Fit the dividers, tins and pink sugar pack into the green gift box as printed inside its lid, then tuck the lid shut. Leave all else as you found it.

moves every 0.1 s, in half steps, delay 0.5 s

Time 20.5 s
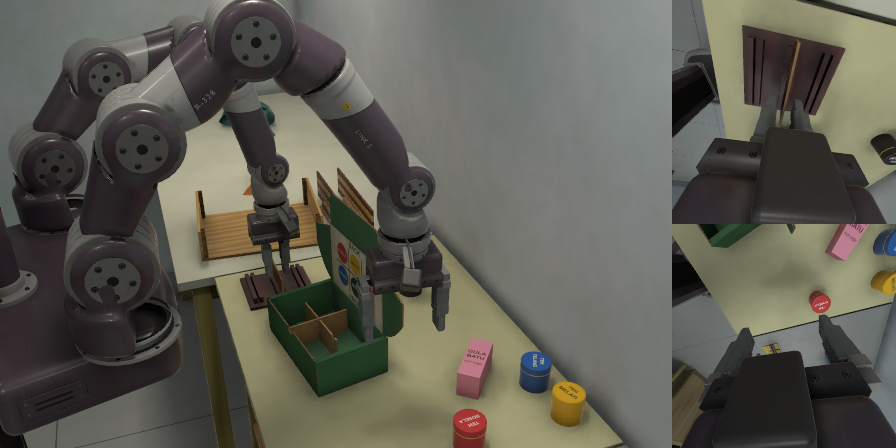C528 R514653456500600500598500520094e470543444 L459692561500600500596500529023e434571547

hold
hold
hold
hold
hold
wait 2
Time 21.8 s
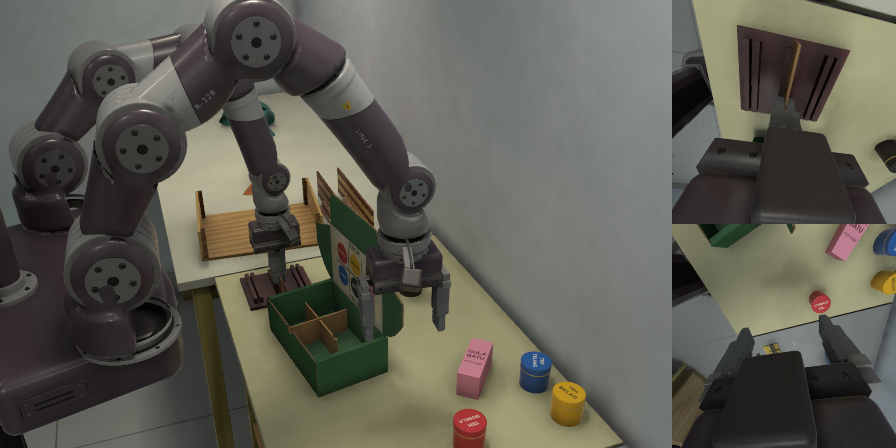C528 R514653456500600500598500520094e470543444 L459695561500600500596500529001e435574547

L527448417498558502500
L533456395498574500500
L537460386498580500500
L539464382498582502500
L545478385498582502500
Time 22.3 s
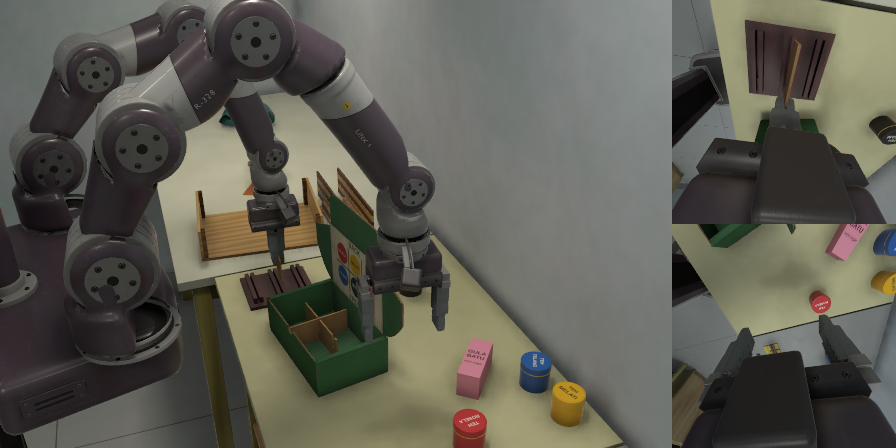C528 R514653456500600500598500520094e470543444 L460680556500600501598499520001e431563543

L548496389496580499500
L552516396496576499500
L552528408498568500500
L539532434498548498500
L519530464498526498500
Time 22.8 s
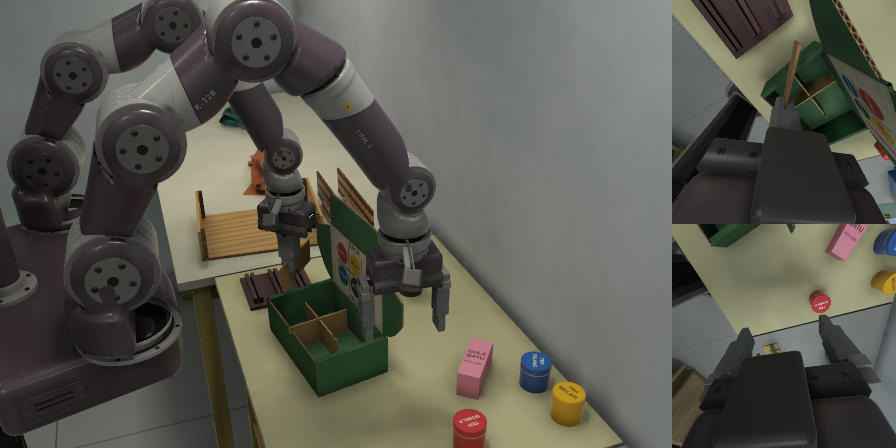C528 R514653455500600500598500520094e470543445 L470669528500600501588501452001e432554523

L506522485498512498500
L501512496
hold
hold
L498500500
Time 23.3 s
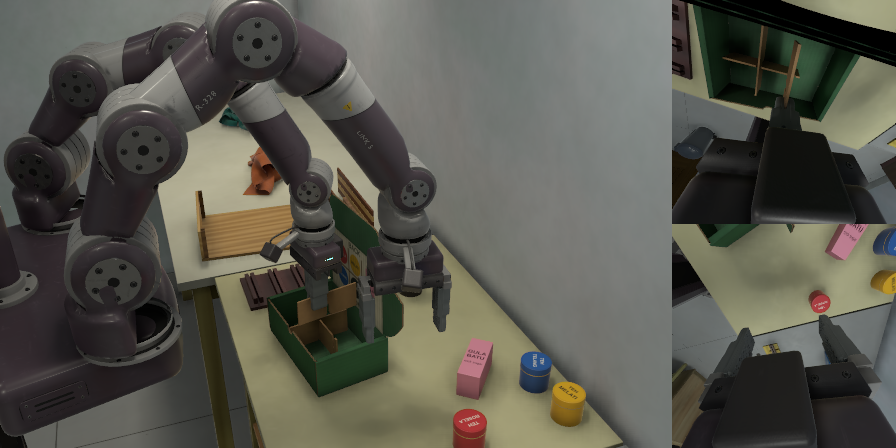C528 R514653455500600500598500520094e470543445 L481674505499600501549501413001e439562508

hold
hold
hold
hold
hold
L496498501
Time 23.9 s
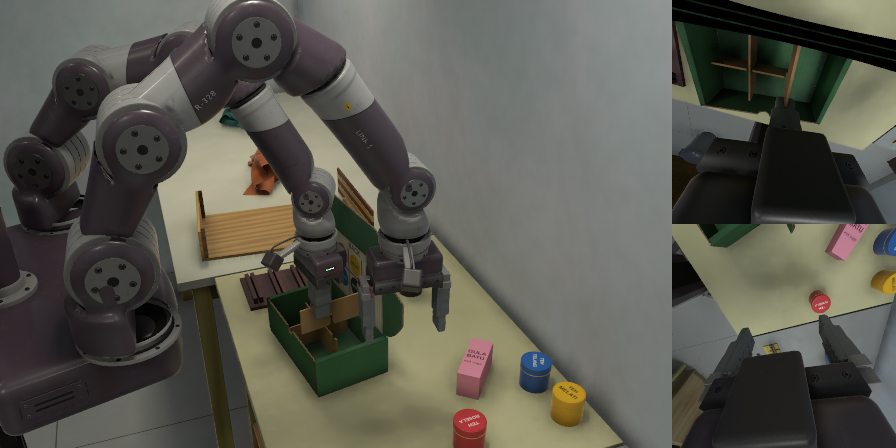C528 R514653455500600500598500520094e470543444 L483677503500600500545500411001e441565507

hold
hold
L498498502
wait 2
L498504502
L500510502
L500520502
L500528502
L498534502
L498534500
L498534500
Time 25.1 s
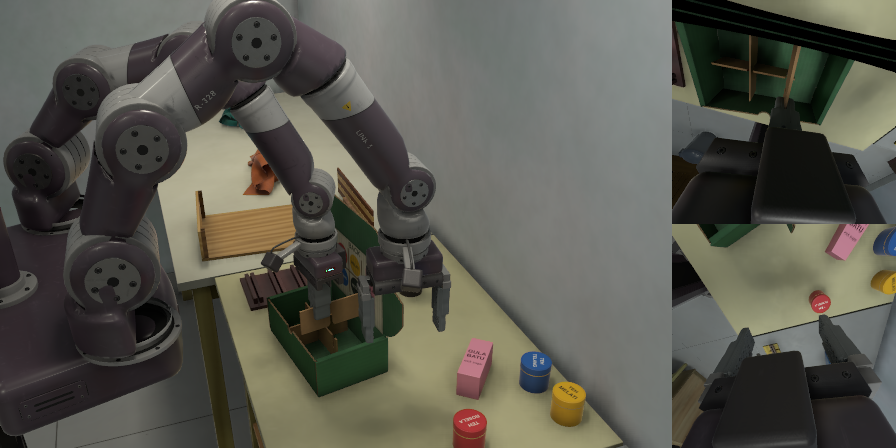C528 R514653455500600500598500520094e470543445 L482678504500600500545500411001e441565507

L498532500
L496532499
L496534501
L496530501
L494532501
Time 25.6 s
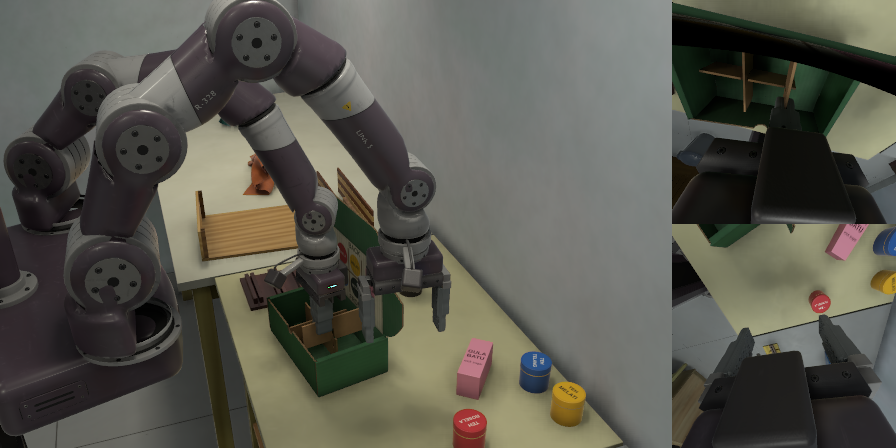C528 R514653455500600500598500520094e470543445 L483687504500600500545500411001e444571507

L496520501
L496510501
hold
hold
hold
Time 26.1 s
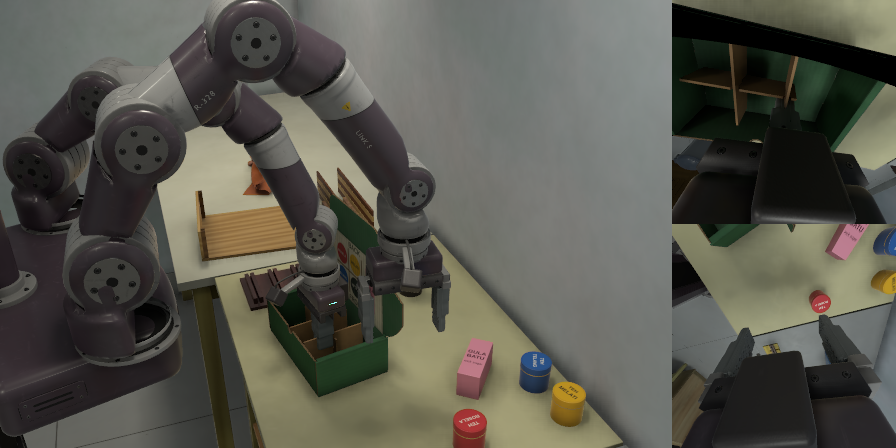C528 R514653455500600500598500520094e470543445 L483695504500600501545500411001e447578507

R506508501504510501474 L496506501500500500519
R514522498506522501500 L496504501
R531540496512538500500 L496492501
R545556496516554498500 L498468500
R549566492519564496500 L498440500
R551568492519566494500 L495420505500504500500
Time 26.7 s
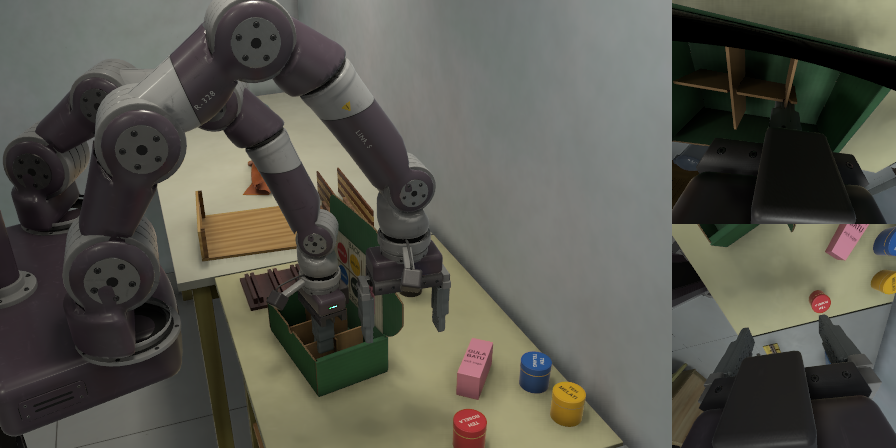C528 R514653455500600500598500520094e470543445 L483696504500600500545500411001e447579507

R553566493519566492500 L487416525500514500500
R555566493517566490500 L478422550498528500500
R549560492513560490500 L466438578498544502500
R541548491511550489500 L459452600500556502500
R527528495507532493500 L454458609500560500500
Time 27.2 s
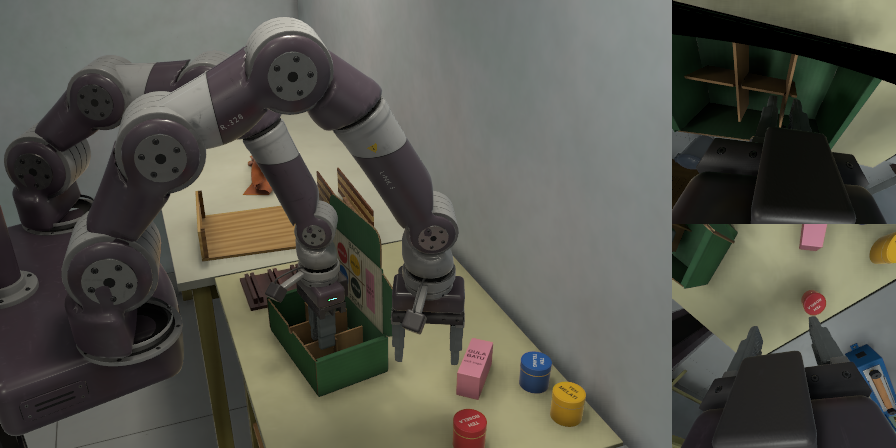C528 R524665454503599512598500480068e481553441 L483690504501600500545500411020e445574507

R512512498505516495500 L451458613500564500500
R504502499502506496500 L451458615502564500500
L451458615502564500500
L451460613502564500500
L453460613502564500500
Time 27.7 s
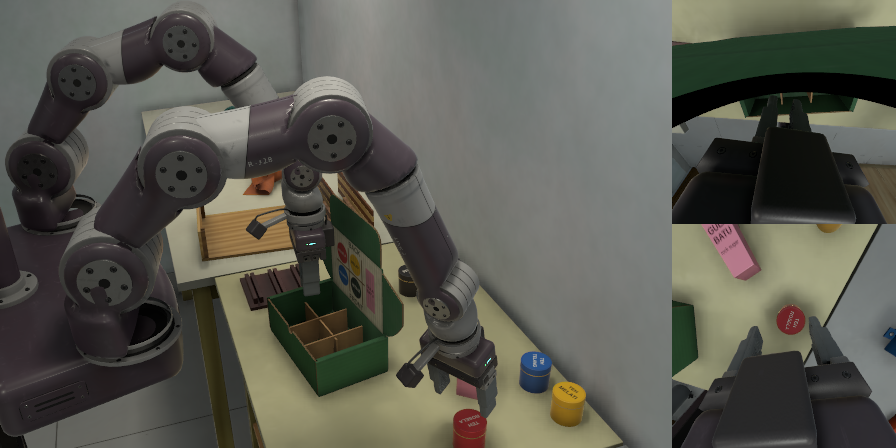C528 R538683452519596521572501431068e491568438 L477672520501600499515499401020e436558517

L456462605502558502500
L460466592502552502500
L472478561502534500500
L486488532502518500500
hold
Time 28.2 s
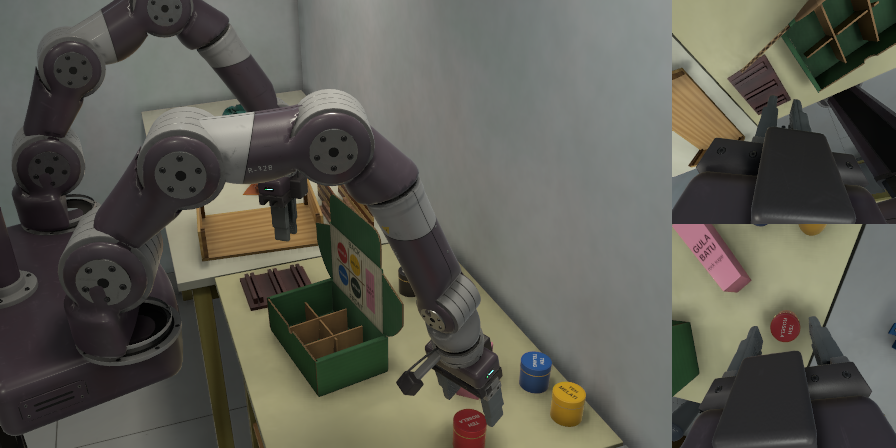C528 R540684451523595521567501426068e491571437 L465661550501600499457500410020e424549534

R498500500 L496498503
L496498499500500500500
hold
hold
R498504500
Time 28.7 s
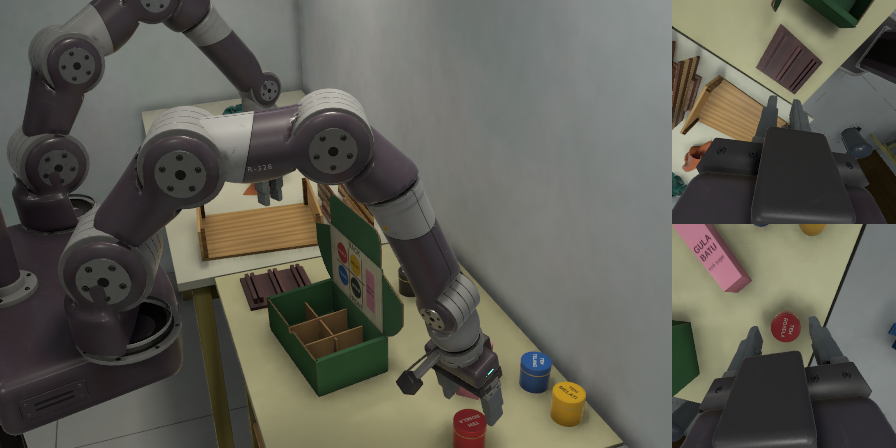C528 R540684451523595521567500426068e491571437 L457654570501600499426500433020e417547543

R498514500
R498524500
R498528502
R496522501
R498514500
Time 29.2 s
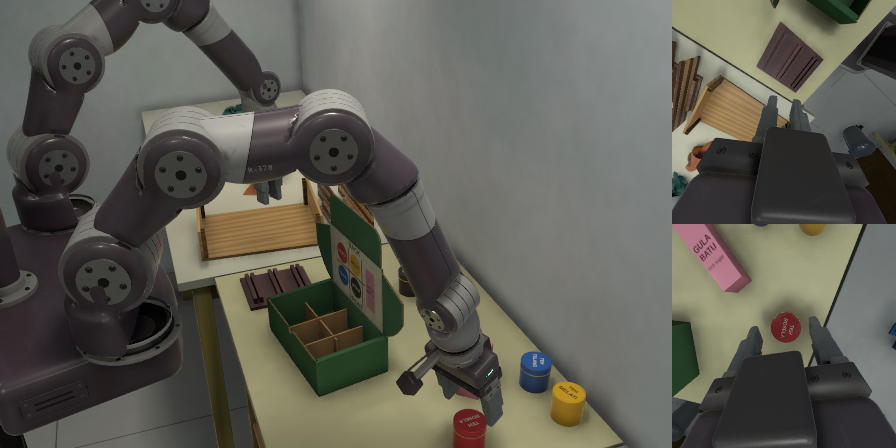C528 R540685451523595521567500426068e491571437 L457654571500600499425500434020e417547543

R498506500
R498500500
R498498500
R498498500498500500477
hold
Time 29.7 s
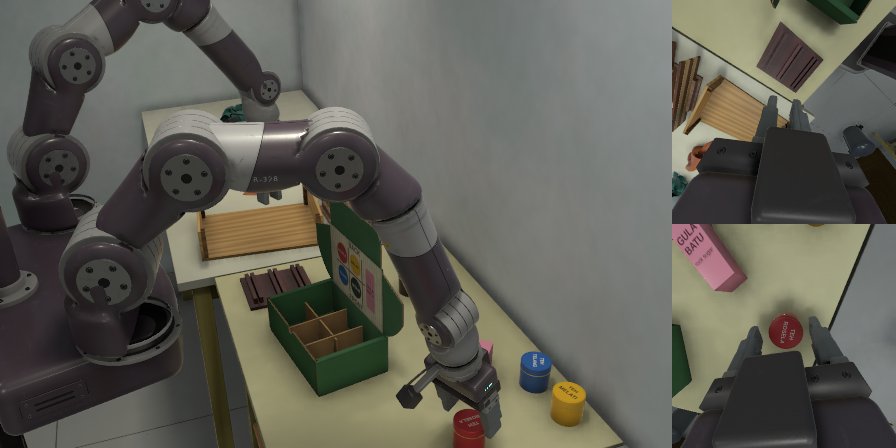C528 R540691452523595521567501426068e492576437 L457654571500600499425500434020e417547543

hold
hold
hold
hold
R496488499
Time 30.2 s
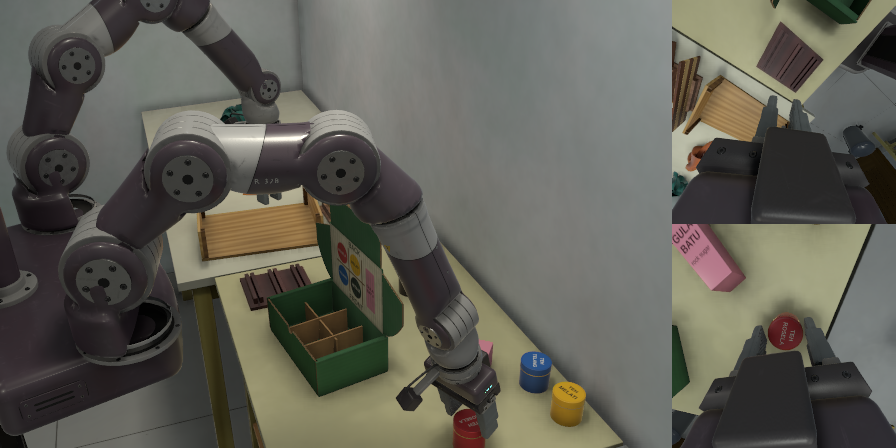C528 R540692452523595520567500426048e493577438 L457654571500600499425500434020e417547543

R492474503
R476456515498502504500
R456442529493502507500
R434434542489502511500
R414436556486502514500
R407444567488504515500
R406452573490506513500
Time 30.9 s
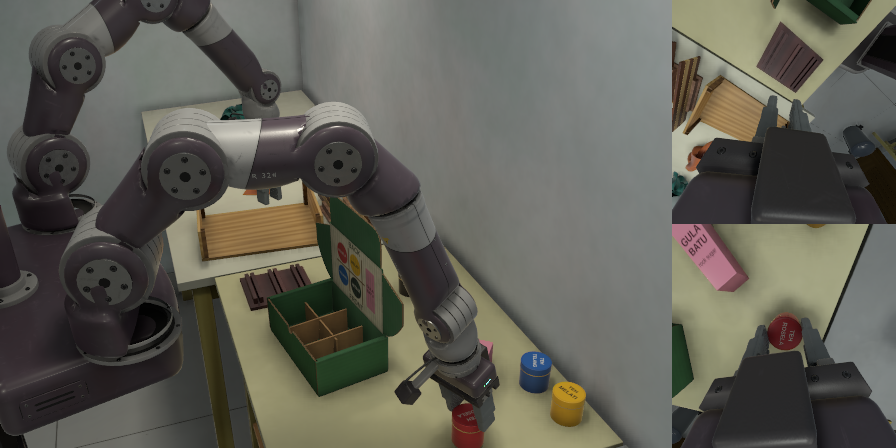C528 R539688452522595520566500425048e492575438 L457654570500600499425500434020e417547543

R409464581495510507500
R412474590498512504500 L498498500
R414480594500512502500
R415484596502512498500
R423490599504512497500
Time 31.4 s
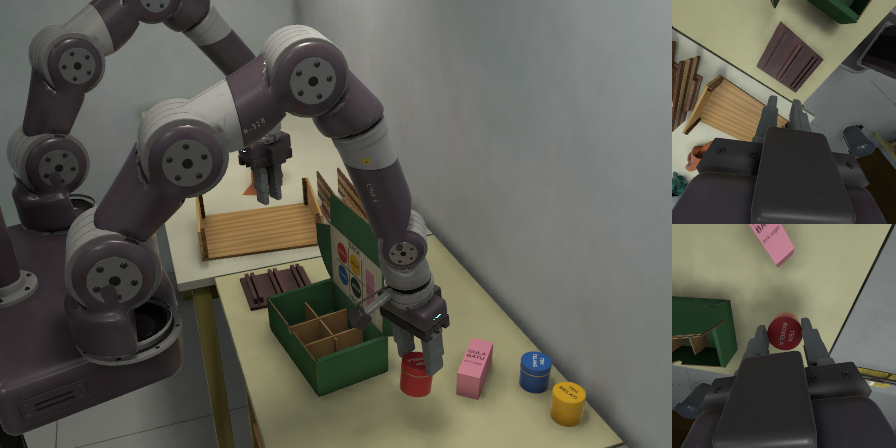C528 R519672467513599510564499423048e484555450 L457654571500600499425500434020e417547543

R432496604505510495500
R445504612507510491500
R457512618510510487500
R464516612510508487500
R469518601509508489500
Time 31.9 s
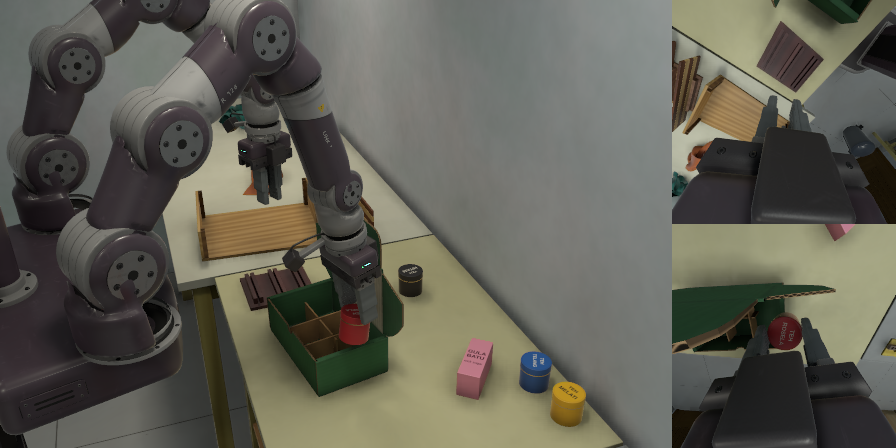C528 R497667492513599507555499416048e468548467 L457654571500600499425500434020e417547543

R477522570507506491500
R487526537505502495500
R494522515504500499500
R499512504 L501498496
R500504498
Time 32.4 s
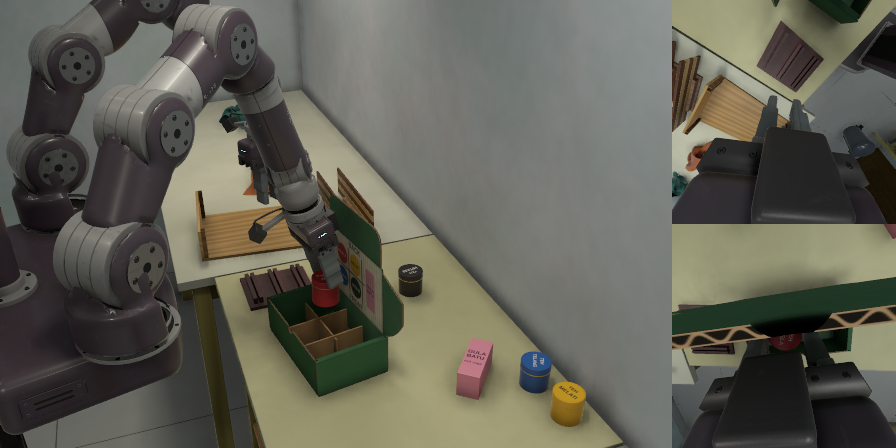C528 R486669522524596511547499412048e454554483 L457654571500600499425500434020e417547543

hold
hold
hold
hold
R499500496
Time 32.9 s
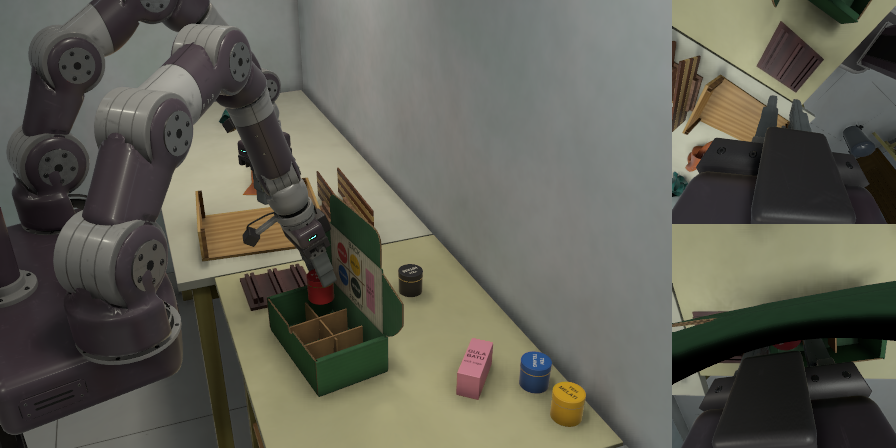C528 R484674530527595514545500411048e451561489 L457654571500600499425500434020e417547543

hold
R501498496
hold
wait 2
R502504500
R506512501
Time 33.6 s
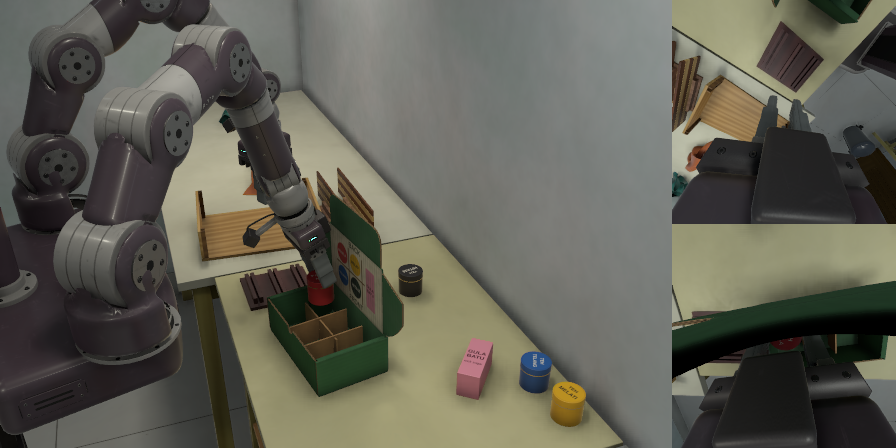C528 R484675530527595514545500411048e451562489 L457654571500600499425500434020e417547543

R508522499
R508532499
R506542497
R503544494e510538513
R501536494e509530511
R499528496e505526511
R498516498
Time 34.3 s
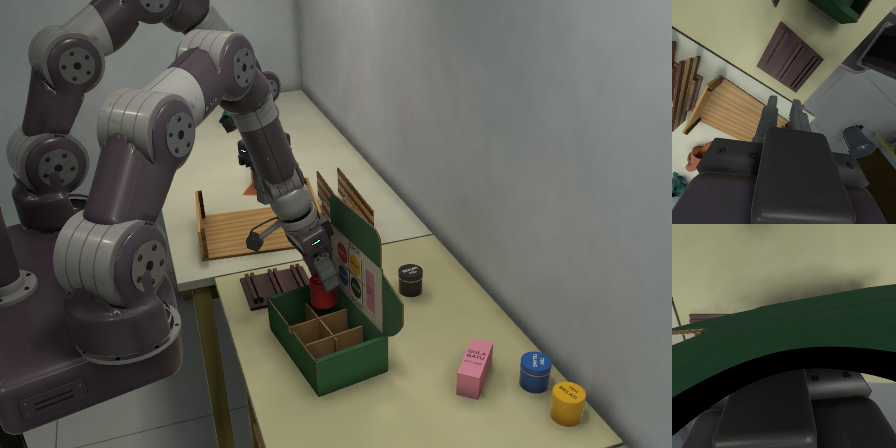C528 R485678530527595514545500411048e452564490 L457654571500600499425500434020e417547543

R500506498500500500505
hold
hold
R498498498
hold
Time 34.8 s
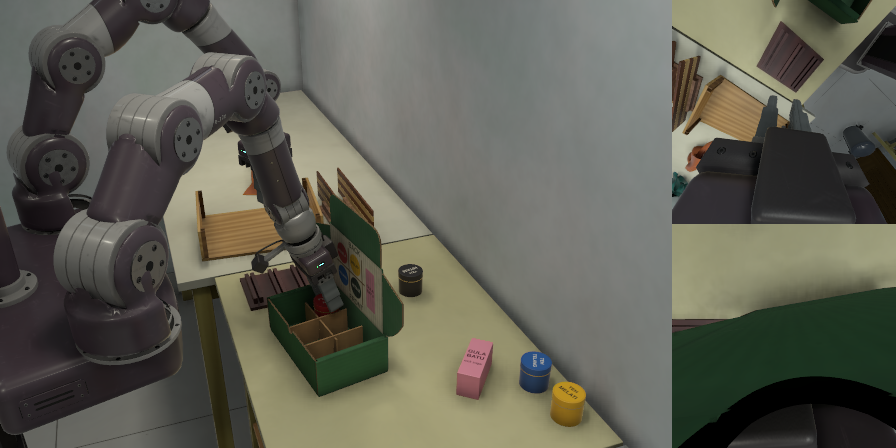C528 R486688530527595514545500411048e455573493 L457654571500600499425500434020e417547543

hold
R498484498
R499468496
R502450486
R506440470500500502515
R515450441497500506500
R524470408495498509500
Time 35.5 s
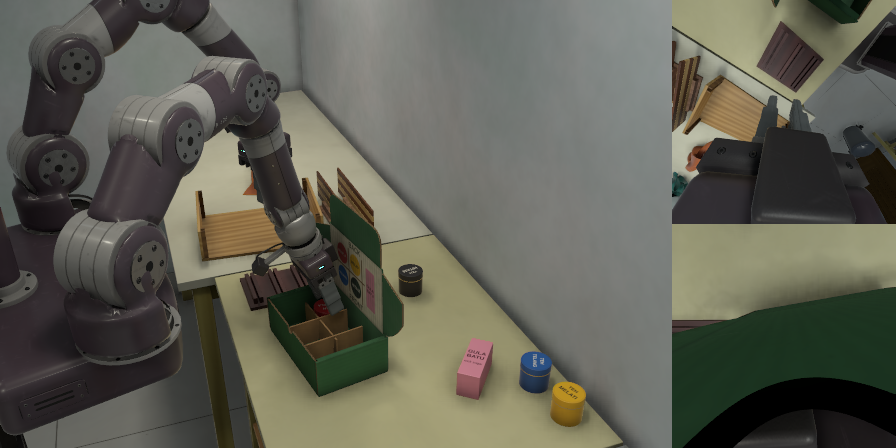C528 R486689530527595513545500411053e455574494 L457654571500600499425500434020e417547543

R530486387493498511500
R534492377493498511500
R536494376493498511500
R537496382495498511500
R543502403
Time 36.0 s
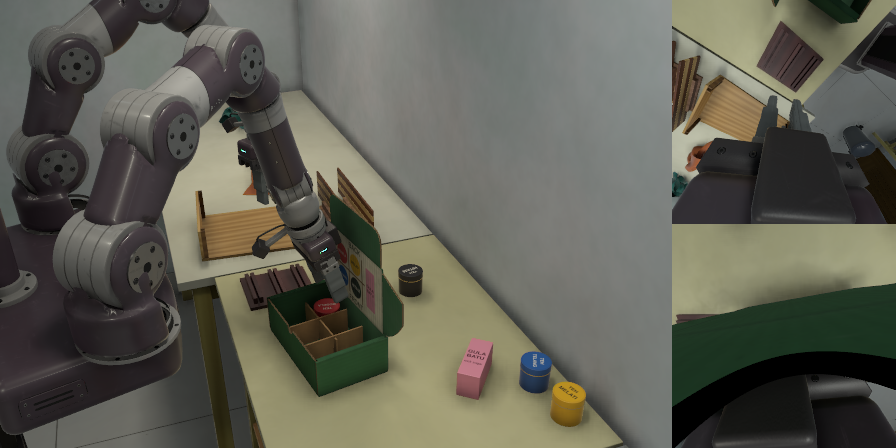C528 R488677521525596513545500411068e456562488 L457654571500600499425500434020e417547543

R550504424498498502500
R555504432
R564504438
R572502441500498500500e538514458 Le506498503
R584504444502498498500
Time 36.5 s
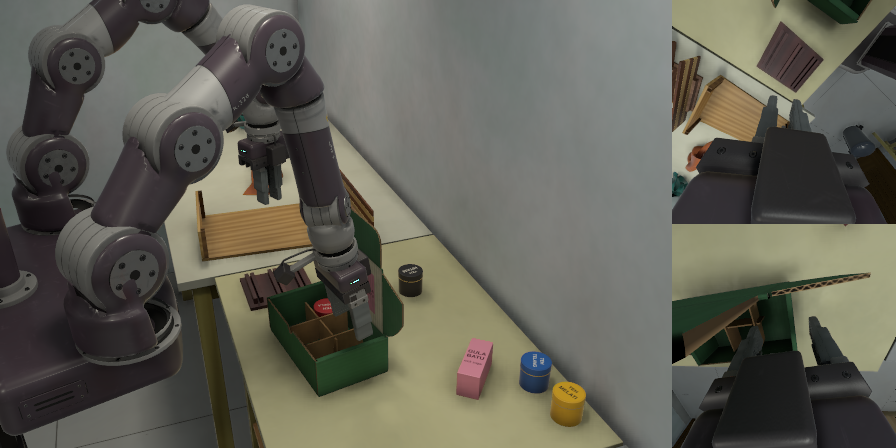C528 R496675492515598509547501412068e470553472 L457654571500600499425500434020e417547543

R604504447504498497500
R625502455507500493500
R622514475505502493500
R622516495503502492500
R623514501503502490500
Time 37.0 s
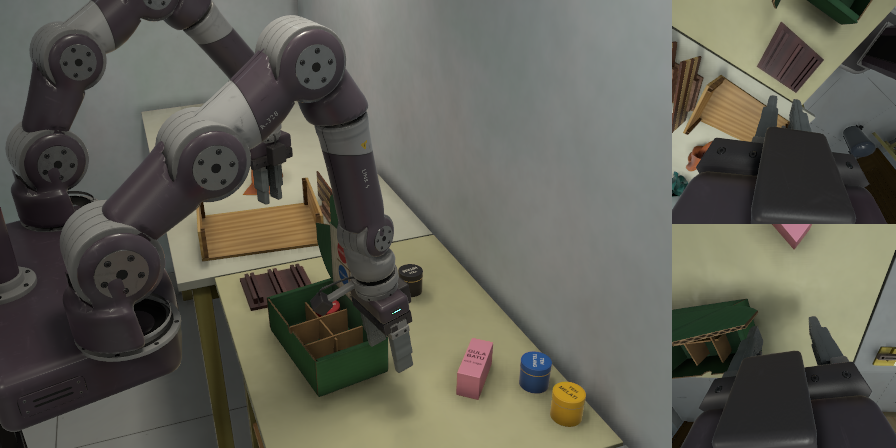C528 R512678473515599507548499412068e482555461 L457654571500600499425500434020e418546543

R625512502503504490500
R625514504503504490500
R619514503503504490500
R608512504503502490500
R585510501503502492500
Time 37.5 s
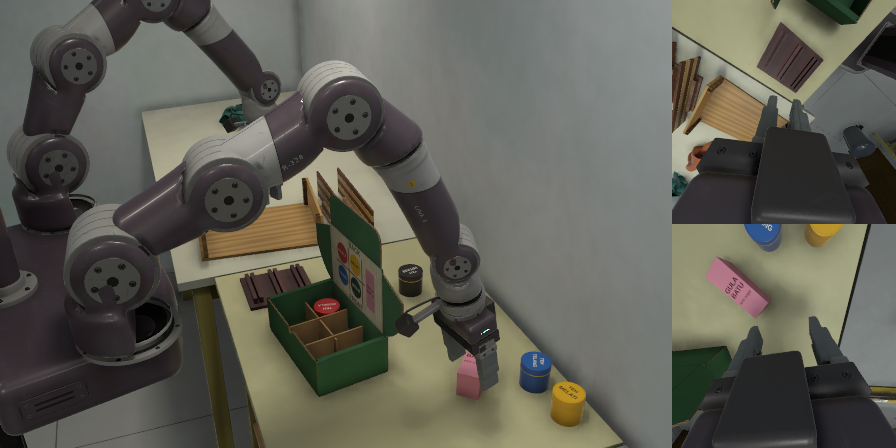C528 R542679465519598511548501412068e493566450 L457654570500600499425500434020e417547543

R550506500
R520502501
R504500501
hold
hold
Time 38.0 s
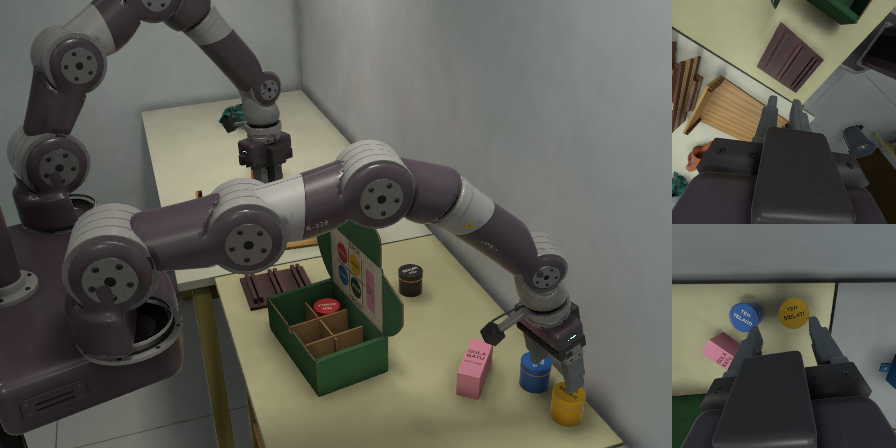C528 R575683465526596513545500411068e503590448 L457654571500600499425500434020e417547543

hold
hold
hold
R496498501
hold
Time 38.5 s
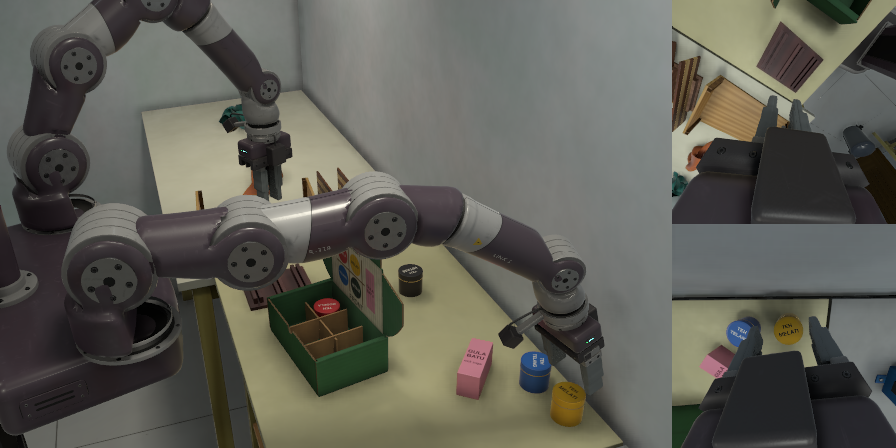C528 R582683465528595514545500410068e504601447 L457654571500600499425500434020e417547543

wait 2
R494504497
R495512495
R495522493
R495530493
R495528495
R496520498
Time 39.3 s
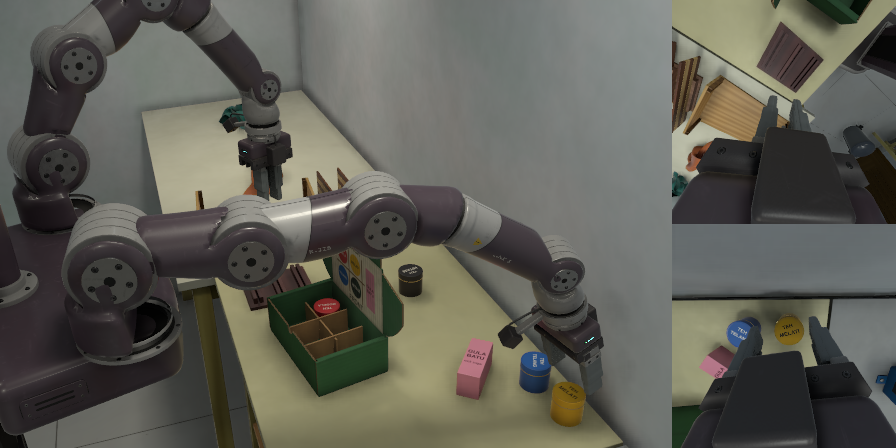C528 R582684466528595514545500410068e504601447 L457654571500600499425500434020e417547543

R496508499
hold
hold
hold
R498498500500500500478
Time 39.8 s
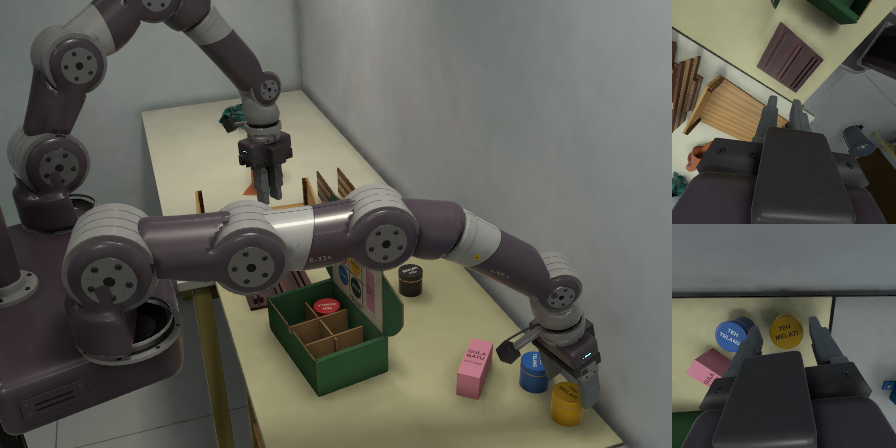C528 R582690464528595514545500411068e504605446 L457654571500600499425500434020e417547543

hold
hold
hold
hold
R496496499500500500497
hold
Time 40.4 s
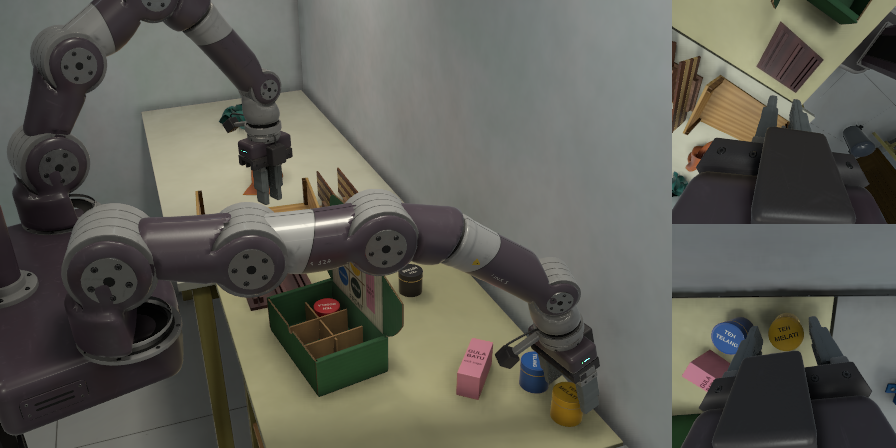C528 R581692464528595514545500411059e504607446 L457654571500600499425500434020e417547543

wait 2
R496486499
R490474501
R467460502
R437454502498500504500
R404454506495500507500
R380458507495498509500
R372462508495498509500
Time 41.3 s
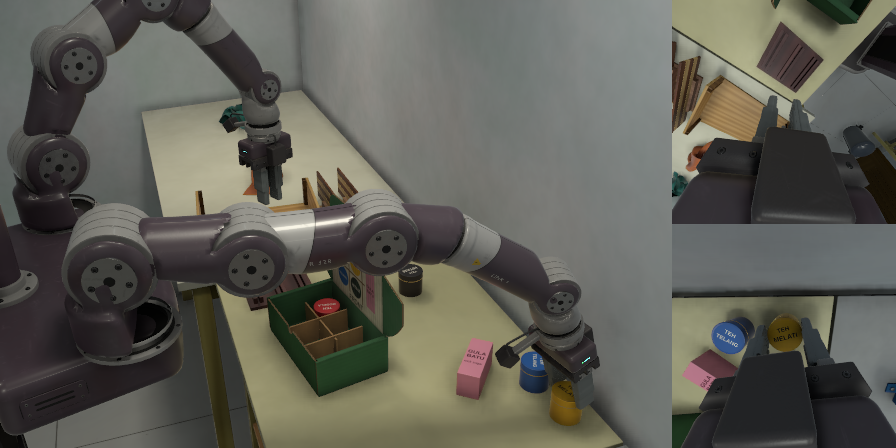C528 R581691464528595514545500411048e504606446 L457654571500600499425500434020e417547543

R370464508495500509500
R370464508495500511500
R368464507495500511500
R370466510495498511500
R371466516497498512500
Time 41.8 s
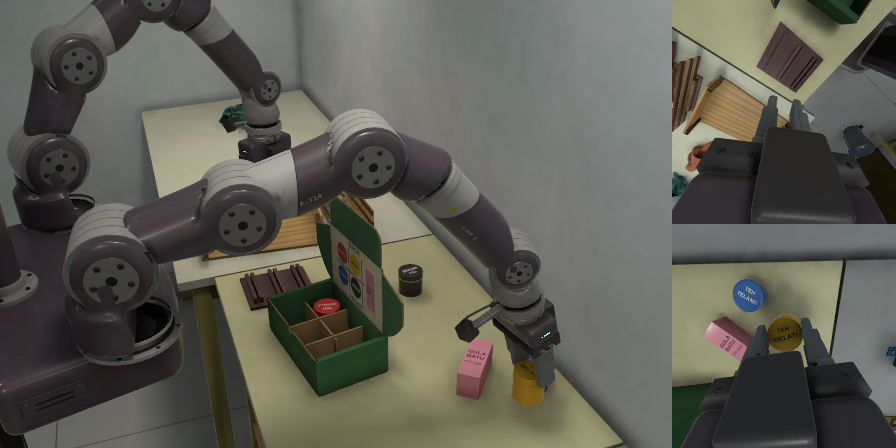C528 R562681466525596512545500411048e499578449 L457654571500600499425500434020e417547543

R383470534497500510500
R396474555
R407478579
R417484596500502500500
R434498609503502494500
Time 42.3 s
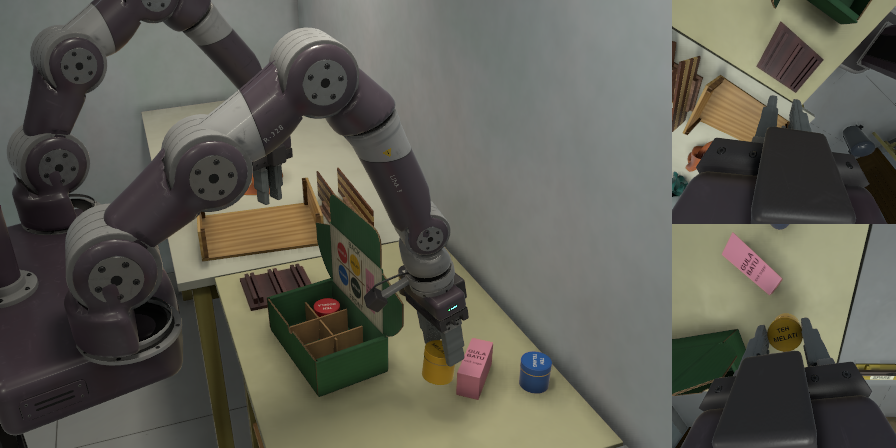C528 R528671469517598508545499411048e485555454 L457654571500600499425500434020e417547543

R447510616507500489500
R459520614510500485500
R471526605510500483500
R480530576510498487500
R489530543507498493500
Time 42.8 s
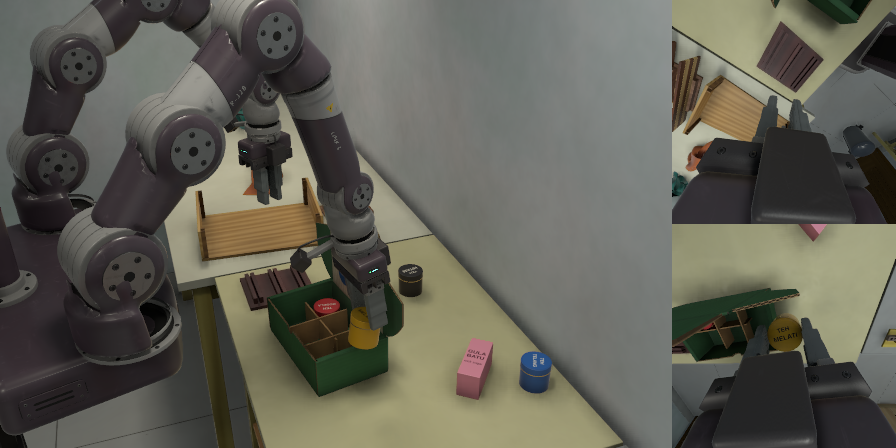C528 R501665486514599506545499411048e469546465 L457654571500600499425500434020e418547543

R496524518e492534503 Le502500500
R499514504502500498500
R500506498
hold
hold
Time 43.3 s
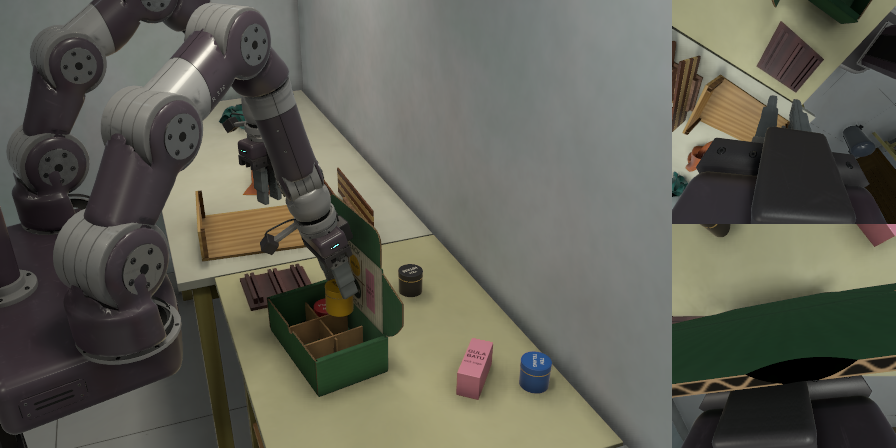C528 R492671515527596512545499411048e458555481 L457654571500600499425500434020e417547543

hold
hold
hold
R501498496
hold
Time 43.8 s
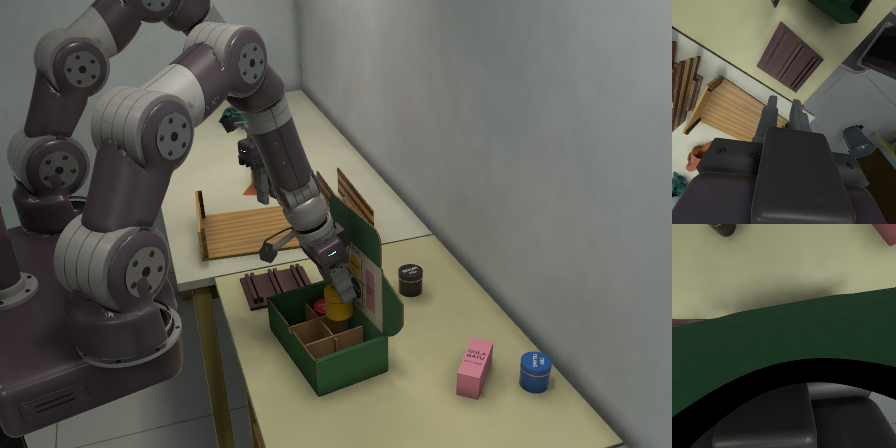C528 R492675517528595514545500411048e457559482 L457654571500600499425500434020e418547543

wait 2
R500506498
R502514498
R502524498
R501534496
R501540496
R498540498
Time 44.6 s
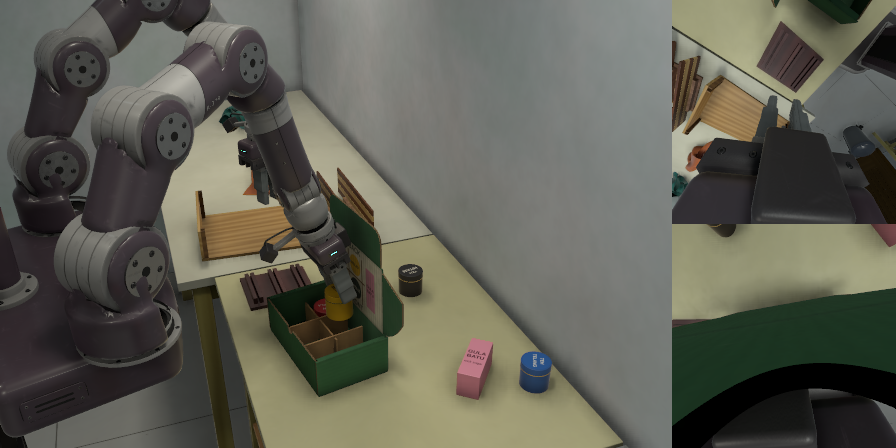C528 R492675517528595514545500411048e457559482 L457654571500600499425500434020e418547543

R498534498
R496526498
R498514498
R500506498500500500505
hold
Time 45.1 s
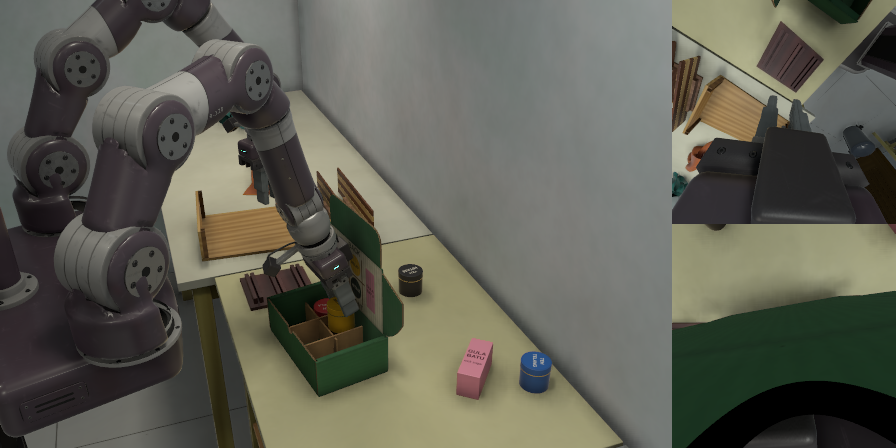C528 R493683517528595514545500411048e458567483 L457654571500600499425500434020e418547543

R498498498
hold
hold
hold
R498486498
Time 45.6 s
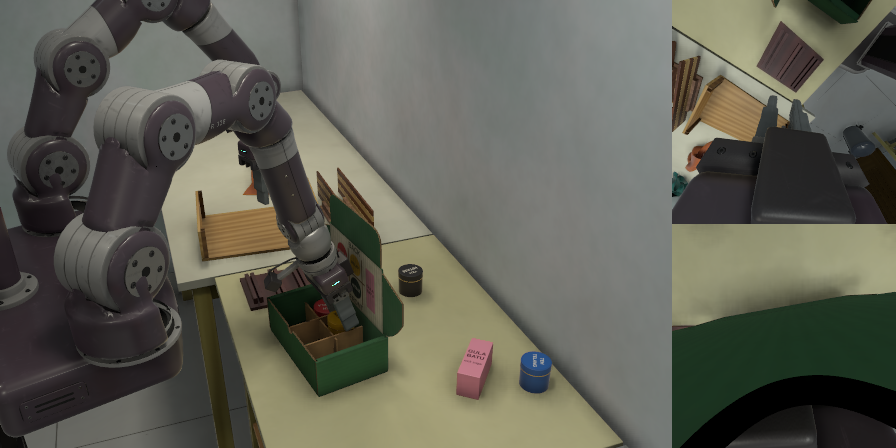C528 R493689517528595514545500411053e459573483 L457654571500600499425500434020e418547543

R498470498
R501450490
R505440474498500502515
R511448443495502507500
R519468412491504511500
R528482393489504511500
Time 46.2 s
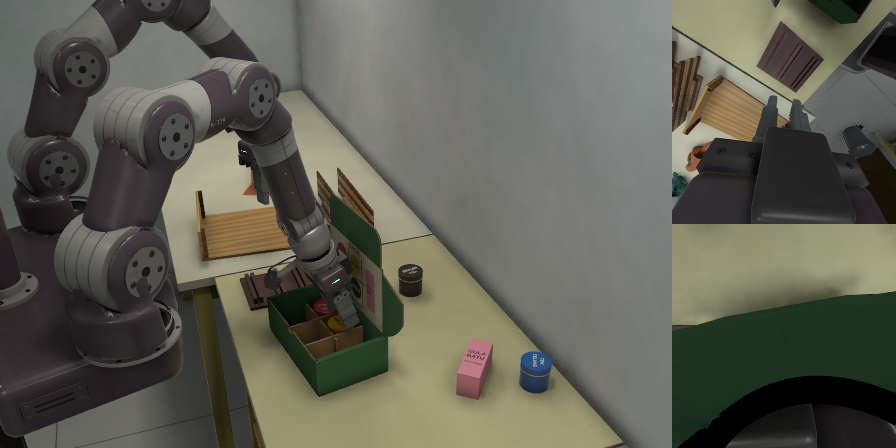C528 R493687517528595514545500411053e459572483 L457654571500600499425500434020e418547543

R535490383489502511500
R547494385489500507500
R558496392492500503500
R569498402494500501500
R578500411494498499500
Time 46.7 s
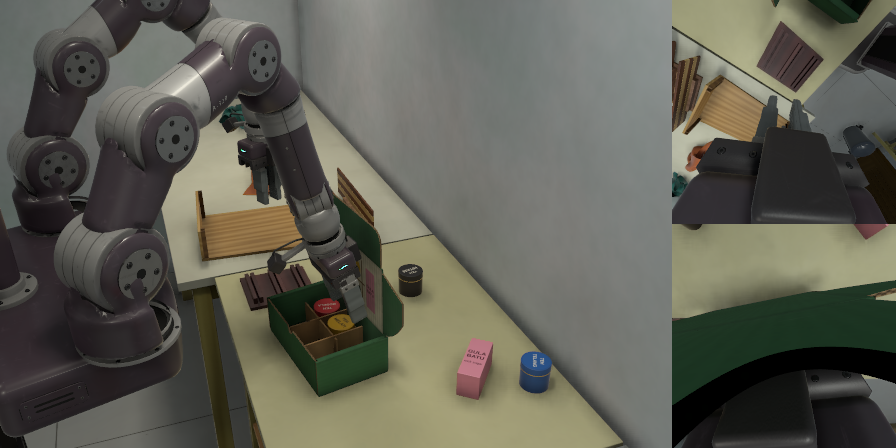C528 R495676506524597510544499410068e462558477 L457654571500600499425500434020e418547543

R590506443497498496500
R602508475501500494500
R610510504505500495500
R616512525507498493500
R619516535509498493500
